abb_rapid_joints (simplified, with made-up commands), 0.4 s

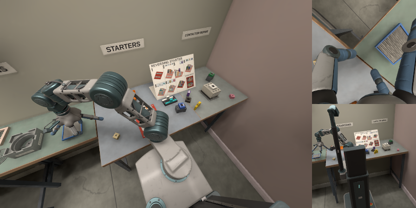R joints -12 -46 29 81 -4 66 62, 451 432 130, 1 7 -100, 100 1 1, 55, tips 0 -37 157, 124 0 138, 0 37 157, -124 0 138. Torso joints 590. Base. Camera 10 133 697, 58 -25 -78, -40 -92 0
MoveAbsJ [-12.4,-46.2,28.9,80.9,-3.8,66.3,61.5], v10, fine, tool0;
g_MoveTo 54.6;
Set_thumb [0.0,-36.8,157.1];
Set_index [123.8,0.0,138.4];
Set_middle [0.0,36.8,157.1];
Set_ring [-123.9,0.0,138.3];
Set_torso [590.3];
Set_base [0.0,0.0,0.0];

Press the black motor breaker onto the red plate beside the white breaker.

MoveAbsJ [-10.1,-41.5,31.1,78.5,-5.6,66.2,60.7], v150, fine, tool0;
g_MoveTo 59.9;
Set_thumb [0.0,-39.6,157.1];
Set_index [124.1,0.0,138.6];
Set_middle [0.0,39.7,157.1];
Set_ring [-124.1,0.0,138.0];
